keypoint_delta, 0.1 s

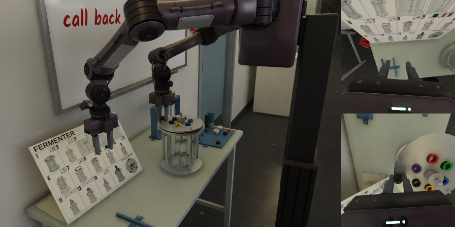R -43 457 1189, 0 100 0, 94 0 -33, 22. L -245 452 881, 0 100 0, 66 0 75, 44. Base. Camera 691, -1 34 94, 100 2 0

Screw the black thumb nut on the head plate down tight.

R501501500523500496479500505 L500500500 B500500500
